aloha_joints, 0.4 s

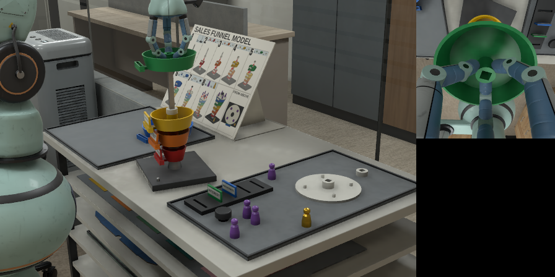R joints -7 -1 115 -2 59 124, 364 42 1086, -1 -1 -100, -44 -90 2, 19, tips 0 -17 146, 15 9 146, -15 9 146. Torso joints 275. Base. Camera -327 -1188 1389, 51 79 -34, 83 -55 -3
[-0.123, -0.018, 2.009, -0.030, 1.028, 2.162, 0.13, 0.000, -0.017, 0.146, 0.015, 0.009, 0.146, -0.015, 0.009, 0.146, 0.275, 0.000, 0.000, 0.000]

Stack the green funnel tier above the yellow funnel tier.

[-0.123, -0.003, 2.033, -0.031, 0.988, 2.163, 0.13, 0.000, 0.009, 0.129, -0.017, -0.012, 0.118, 0.019, -0.009, 0.119, 0.275, 0.000, 0.000, 0.000]
